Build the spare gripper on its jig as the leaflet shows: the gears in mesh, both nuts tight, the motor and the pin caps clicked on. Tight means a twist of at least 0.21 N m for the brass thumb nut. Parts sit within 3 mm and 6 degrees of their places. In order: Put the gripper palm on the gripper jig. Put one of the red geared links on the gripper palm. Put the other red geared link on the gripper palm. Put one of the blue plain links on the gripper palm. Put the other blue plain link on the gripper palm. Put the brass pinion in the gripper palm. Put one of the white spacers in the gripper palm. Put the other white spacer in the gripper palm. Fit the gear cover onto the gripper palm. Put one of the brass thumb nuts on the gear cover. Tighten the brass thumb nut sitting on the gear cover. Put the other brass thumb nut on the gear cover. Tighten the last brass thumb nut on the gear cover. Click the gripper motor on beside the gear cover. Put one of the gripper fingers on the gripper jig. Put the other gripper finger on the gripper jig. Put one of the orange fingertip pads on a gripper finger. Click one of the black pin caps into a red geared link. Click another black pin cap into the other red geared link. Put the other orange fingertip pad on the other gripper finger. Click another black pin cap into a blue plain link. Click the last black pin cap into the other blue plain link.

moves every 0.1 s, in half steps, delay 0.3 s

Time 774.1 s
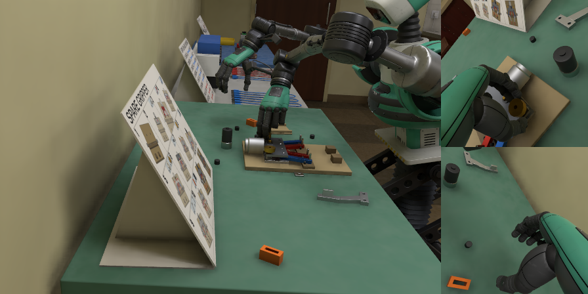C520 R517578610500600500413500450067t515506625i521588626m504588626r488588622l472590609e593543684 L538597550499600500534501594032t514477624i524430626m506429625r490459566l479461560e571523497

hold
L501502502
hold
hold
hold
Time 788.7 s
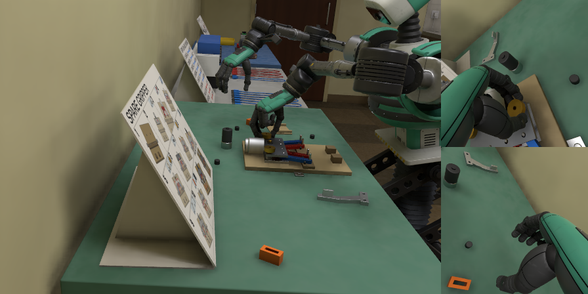C520 R517578610500600500413500450067t515506625i521588626m504588626r488588622l472590609e593544684 L539598550501600500600499498020t517471624i524437625m506434625r490460562l479460556e582536469

L501498497503592501500t498476491r500499498l500499498
L501500497503590501500
L501498497502590499500
L499498498502596499500t494477491r500499499l500499498e473538518
L501500497502602499500
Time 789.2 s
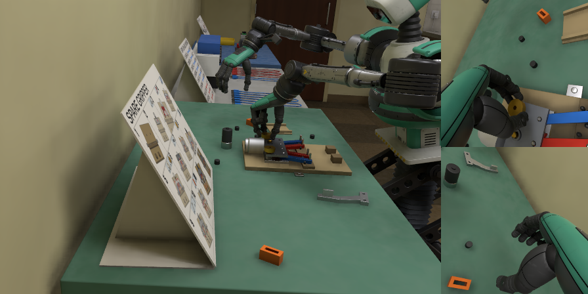C520 R517578610500600500413500450067t515506625i521588626m504588626r488588622l472590609e594543684 L539598549501600499561499421019t520470624i524437625m505435625r490460558l478459553e594538458

L501500497502608499500t490477491m501512495
L501498497500614500500t488477491r499499499
L495498498500616500500i498509497m500514494
L489498500500610500500t496479492i498509497m499515494r500499499e436504585
L488498503500574500500
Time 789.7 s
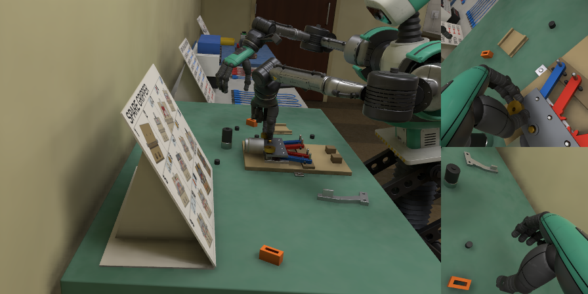C520 R517578610500600500413500450067t515506625i521588626m504588626r488588622l472590609e594543684 L540598549500600499477499403015t523467623i524441625m506435625r490459557l478458551e587546463

hold
L491496504498506501500
hold
Lt492495498m500512495r499499500
Lt492497499i499506498m500512496
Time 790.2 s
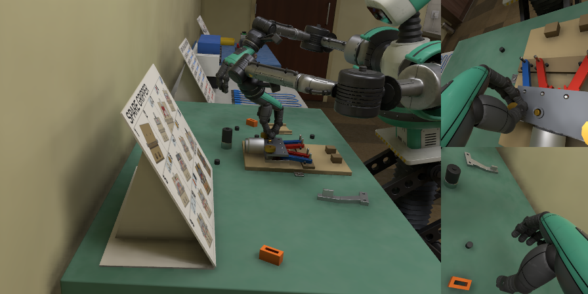C520 R517578609500600500413500450067t515506625i521588626m504588626r488588622l472590609e593543684 L540598548500600500423500436000t526452618i522445623m506437625r490458556l478458550e576549477

Lt493503502i500502499m500508497r500500502l500501501
Lt491515505i501493501m500499499r500503504l501503503
Lt490524506i501486501m500492500r500502508l501503508
Lt489527506i501487501m500491500r500501505
Lt487531507r500500503
Lt485533506r500500502
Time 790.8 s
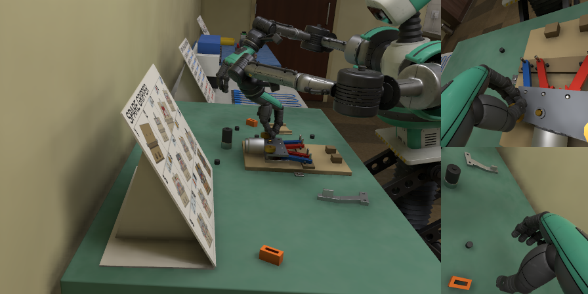C520 R517578609500600500413500450067t515506625i521588626m504588626r488588622l472590609e594543684 L540598549501600499422500437000t528452618i523443624m506438625r490458558l478459552e575549478

Lt483535505r500500502l500500501
Lt481538504m500501500r500500502l500500501
Lt479540503
Lt477541502
Lt493502499
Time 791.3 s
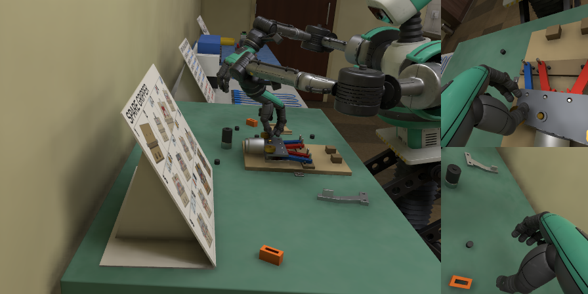C520 R518578610500600500413500450067t515506625i521588626m504588626r488588622l472590609e594543684 L541597549501600499422500437016t527460620i524430625m506429625r490459564l479461559e575548478

L502498499498496501500t505484501
L504498500498466501500t509480501
L503498501500430500500
L500500500500412500500t503494500e548492434
L502500499501406502500
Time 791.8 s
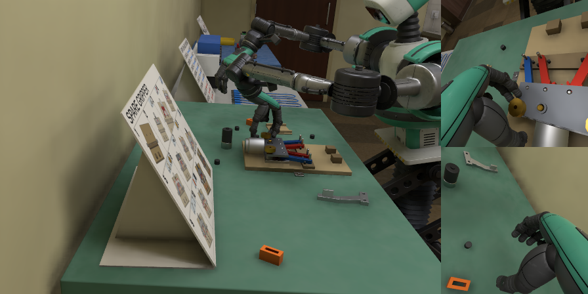C520 R517578610500600500413500451067t515506625i521588626m504588626r488588622l472590609e593543684 L538598549500600499423499436046t508490624i524430625m506430625r490459565l478461559e575548478

L503498501501406502500
L503498501503410501500e551482451
L503498501503440501500
Lt501500500
L500500500502496499500
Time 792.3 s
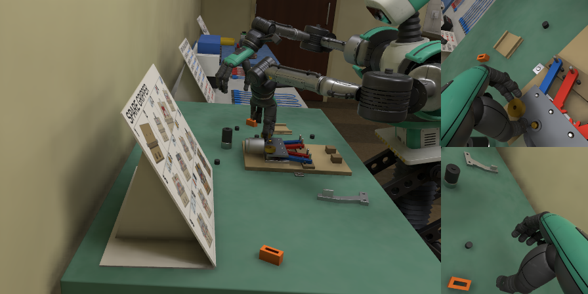C520 R517578609500600500413500450067t515506625i521588626m504588626r488588622l472590609e594543684 L539598549500600498487498401033t515478624i524430625m506430625r490459565l478461559e586547464

hold
L500498500
hold
hold
hold
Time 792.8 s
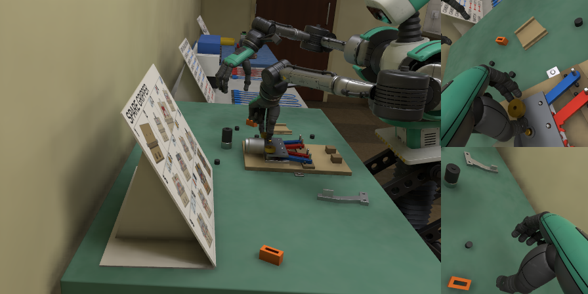C520 R517578610500600500413500450067t515506625i521588626m504588626r488588622l472590609e594543684 L539598549501600500513499401032t515477624i524430625m506430625r490459565l478461559e590545460

L501500497
hold
hold
hold
L500500500t500496500i500505500m500505500
Lt500490500i500510500m500510500
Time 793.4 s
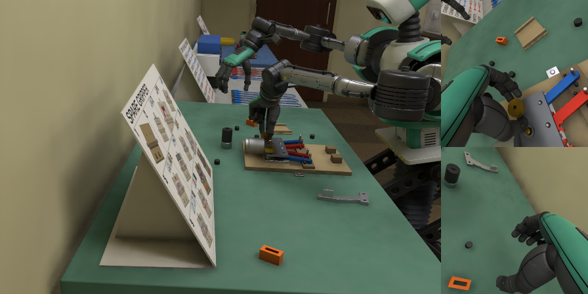C520 R517578609500600500413500450067t515506625i521588626m504588626r488588622l472590609e594543684 L539598549500600500513499401032t515477624i524430625m506430625r490459565l478461559e591545460

Lt500497500i499501500m500501500
L500500500t501491498i499502499m500504498r500500498l501499498
Lt502482493i498505497m499508495r500500497
L500500500500504500500t502477492i499510497m499511495l501500497
L500500500500532500500r500500497l500500498
L499500498500562500500t502477492i499512497m500514495r500500497l500500498
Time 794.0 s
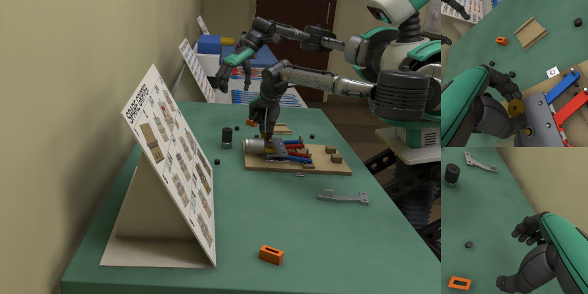C520 R517578610500600500413500450067t515506625i521588626m504588626r488588622l472590609e594543684 L539598549501600499513499401023t515471624i523434625m507432625r490459564l479461558e591545460

L497500499500576500500l500500498
L498498501500580500500t498478492r500500497l501499498e452506551
L500498500498582501500t494478492l501499498
L499498498498576501500
L499500498499548498500t488479492i498512496m500511496r500499498l500500498
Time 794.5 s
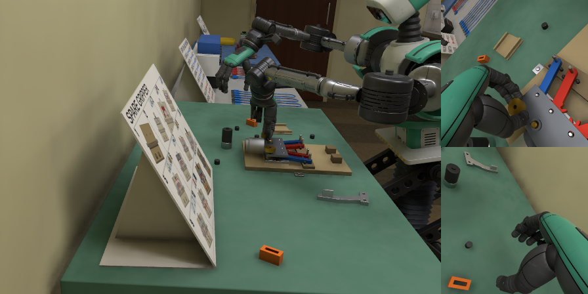C520 R517578610500600500413500451067t515506625i521588626m504588626r488588622l472590609e594543684 L539598549500600499470500405019t522469623i524435625m506434624r490459560l479460555e585548465

L496498502500518500500
L496498502t487482492i499508497m500513495r500499498l500499498
hold
Lt495487496i499506499m501510497
Lt496495499i499502500m500503499l500501501
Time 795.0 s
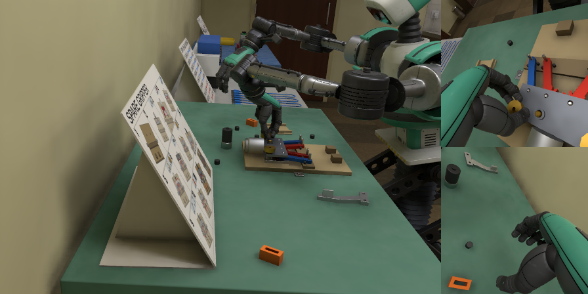C520 R517578609500600500413500450067t515506625i521588626m504588626r488588622l472590609e593544684 L539598548501600499433500426014t524466623i523438624m505434624r490459557l479460552e577549475

Lt500501500i500499500m500499500r500500501
Lt499501500m500499500
Lt499502500i500498500m500498500
Lt498502500m500498500
Lt496508501i499494500m500494500r500501501l500500501
Lt492513501i500490500m501492500r500502503l501502502
Lt490512501i500490500m501495500r500501506l501501505
Lt493506500i500495500m501499500
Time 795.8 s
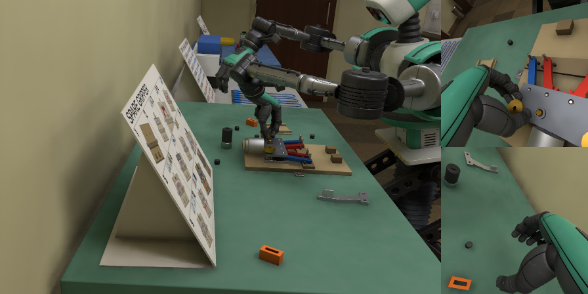C520 R517578609500600500413500450067t515506625i521588626m504588626r488588622l472590609e593544684 L539598548500600499433499426020t526469623i524435625m505431625r490458557l478460552e577549475

Lr500500503l500500503
Lt499500500r500500502l500500502
Lr500500502l500500502
L500494500
L500486500r500500502l500500501
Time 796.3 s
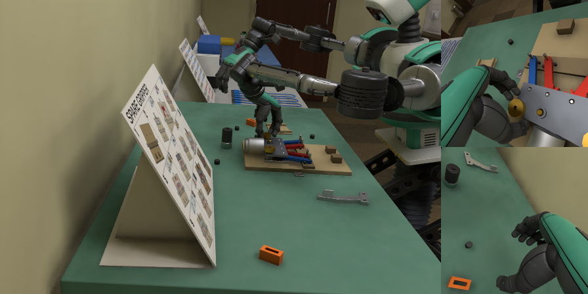C520 R517578609500600500413500450067t515506625i521588626m504588626r488588622l472590609e593544684 L538598549500600499433499426040t515481624i523425625m506426625r491460564l479461558e577549475

L500472500500498500500
L496460500500492500500e500480500
L468460500500476500500e499478503
L437466505500458500500e496482510
L416474507500444500500e490488517
L409478505500440500500e492488516
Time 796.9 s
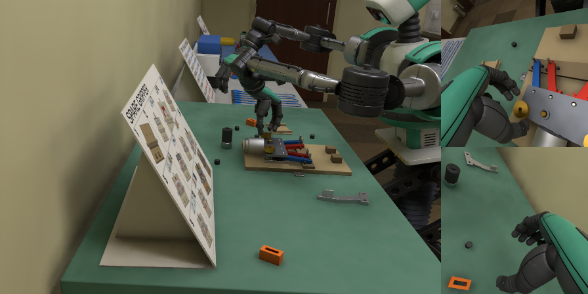C520 R517578609500600500413500450067t515506625i521588626m504588626r488588622l472590609e593544684 L538593549500600499435499424041t515481624i523425625m506426625r491460566l479461559e577546475

L415484505501444502500e490490517
L428486504501454502500e492492516
L451498503501468502500e494496511
L472510501501480502500
L487510501
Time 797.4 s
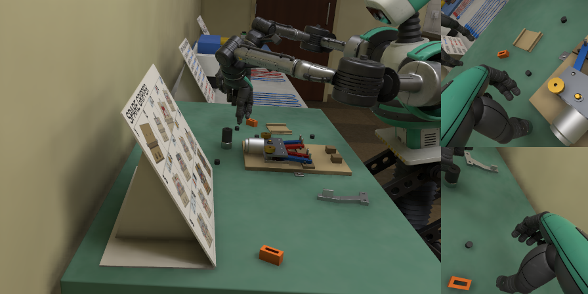C520 R517578609500600500413500450067t515506625i521588626m504588626r488588622l472590609e593544684 L518586550501600499475499403041t515481624i523425625m506426625r491460566l479461559e575543479

hold
hold
hold
L500514500
L498532501
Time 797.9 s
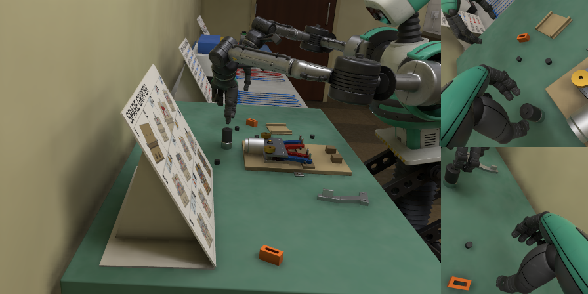C520 R517578609500600500413500450067t515506625i521588626m504588626r488588622l472590609e593544684 L511587550501600499491500400041t515481624i523425625m506426625r491460566l479461559e574543481

L498544501
L500546500
L500538500
L500526500
L500514500
